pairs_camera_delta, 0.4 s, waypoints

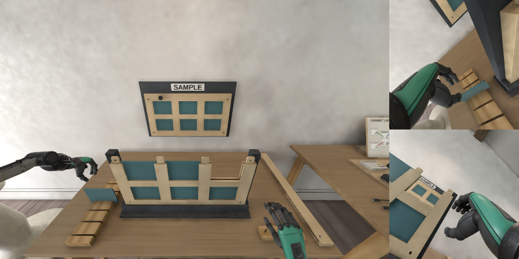R 277 321 495, -12 -23 97, -7 -97 -24, 51, tips 15 13 125, 21 80 125, 4 80 125, -13 80 122, -27 82 109. L -510 225 630, -2 88 47, -4 47 -88, 26, tips 15 -26 124, 24 -67 125, 6 -68 125, -10 -40 66, -21 -39 60. Base. Head 0 28. Camera 1491, 0 -88 -48

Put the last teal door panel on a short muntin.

R: position x=+0 y=+0 z=+0 grip=+1 thumb thumb_x=+0 thumb_y=+0 thumb_z=-1 index index_x=+0 index_y=+0 index_z=+0 middle middle_x=+0 middle_y=+0 middle_z=+0 ring ring_x=+0 ring_y=+0 ring_z=+0 little little_x=+0 little_y=+0 little_z=+0 | L: position x=-14 y=+77 z=+57 rotation rx=+0.8 ry=-0.5 rz=-0.9 thumb thumb_x=+0 thumb_y=-1 thumb_z=+0 ring ring_x=+0 ring_y=+0 ring_z=-1 little little_x=+0 little_y=+0 little_z=+0 | base forward=+0 left=+0 turn_left=+0.0
